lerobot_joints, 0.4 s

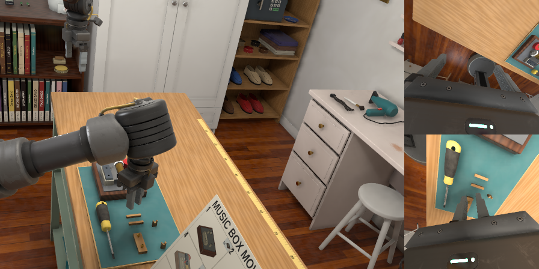R joints 120 29 -126 112 -62 17 -120, 499 -238 101, 0 0 -100, 95 31 0, 20. L joints 139 28 -134 89 -74 42 140, 546 319 278, 0 0 -100, 0 -100 0, 110. Torso joints 699. Base. Camera -24 -1012 910, 59 63 -51, 79 -58 20
{"right_j1.pos": 120.0, "right_j2.pos": 29.3, "right_j3.pos": -126.0, "right_j4.pos": 111.9, "right_j5.pos": -61.7, "right_j6.pos": 16.7, "right_j7.pos": -119.5, "right_grip.pos": 18, "left_j1.pos": 138.8, "left_j2.pos": 27.8, "left_j3.pos": -134.3, "left_j4.pos": 89.2, "left_j5.pos": -74.3, "left_j6.pos": 42.0, "left_j7.pos": 140.3, "left_grip.pos": 100, "t1.pos": 698.8, "forward.pos": 0.0, "left.pos": 0.0, "turn_left.pos": 0.0}

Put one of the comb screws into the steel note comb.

{"right_j1.pos": 115.8, "right_j2.pos": 37.0, "right_j3.pos": -124.7, "right_j4.pos": 111.7, "right_j5.pos": -65.6, "right_j6.pos": 12.4, "right_j7.pos": -136.1, "right_grip.pos": 18, "left_j1.pos": 138.8, "left_j2.pos": 27.7, "left_j3.pos": -134.5, "left_j4.pos": 89.0, "left_j5.pos": -74.4, "left_j6.pos": 42.1, "left_j7.pos": 140.1, "left_grip.pos": 100, "t1.pos": 698.0, "forward.pos": 0.1, "left.pos": 0.0, "turn_left.pos": 0.0}
